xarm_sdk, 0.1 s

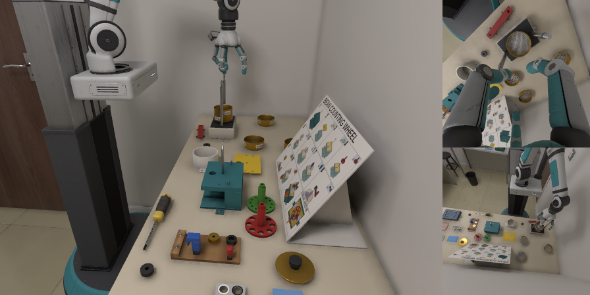R 467 209 303, 0 1 -100, 100 -4 0, 111, tips 0 -26 147, 39 -13 147, 48 66 147, -49 66 147, -39 -13 147. Base. Camera 517 -1007 525, -6 90 -44, 100 6 -1
arm.set_servo_cartesian([466.9, 209.0, 303.2, 179.9, -0.3, 87.5])
arm.set_gripper_position(597)
arm.move_thumb(0.0, -26.3, 146.9)
arm.move_index(38.8, -12.5, 146.9)
arm.move_middle(48.1, 66.4, 146.8)
arm.move_ring(-48.7, 66.3, 146.7)
arm.move_little(-38.6, -12.7, 146.9)
base.move(0.0, 0.0, 0.0)

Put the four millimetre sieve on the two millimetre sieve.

arm.set_servo_cartesian([508.8, 184.6, 289.1, 179.8, -0.1, 87.5])
arm.set_gripper_position(596)
arm.move_index(39.0, -13.0, 147.4)
arm.move_middle(47.9, 66.4, 146.8)
arm.move_ring(-49.3, 66.5, 146.9)
arm.move_little(-39.3, -13.2, 147.3)
